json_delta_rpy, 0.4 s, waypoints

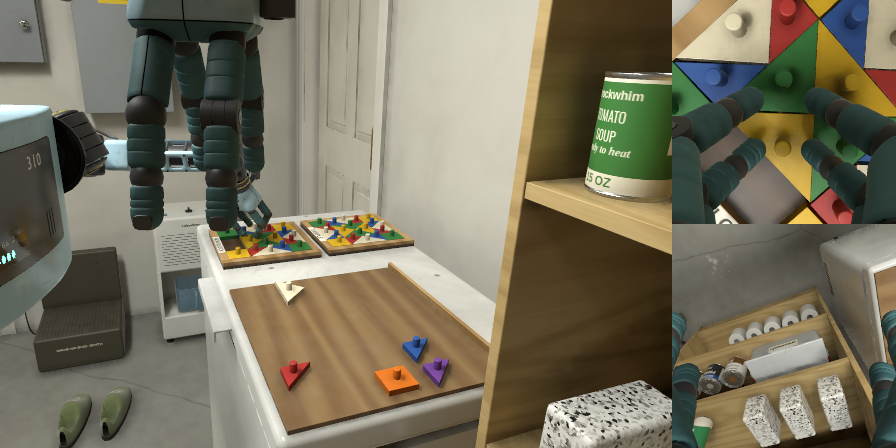R 406 -266 399, 0 0 -100, 0 100 0, 112, tips 19 -66 131, 19 66 131, -19 66 131, -19 -66 131. L 309 622 48, 17 39 -91, 92 -39 0, 23, tips 19 20 131, 19 -20 131, -19 -20 131, -19 20 131. Base. Camera 474 -575 473, 4 95 -32, 100 -3 2

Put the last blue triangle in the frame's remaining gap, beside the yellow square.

{"right": {"position": {"x": -0.3, "y": -0.2, "z": 0.1}, "rotation": {"roll": 0.0, "pitch": -0.1, "yaw": 0.0}}, "left": {"position": {"x": 22.5, "y": -31.1, "z": 40.1}, "rotation": {"roll": -0.1, "pitch": 0.1, "yaw": -7.1}, "thumb": {"thumb_x": 0.0, "thumb_y": 0.1, "thumb_z": 0.0}, "index": {"index_x": 0.0, "index_y": -0.1, "index_z": -0.1}, "middle": {"middle_x": 0.0, "middle_y": -0.1, "middle_z": 0.1}, "ring": {"ring_x": 0.0, "ring_y": 0.6, "ring_z": 0.1}}, "base": {"forward": -0.2, "left": 0.2, "turn_left": 0.0}}
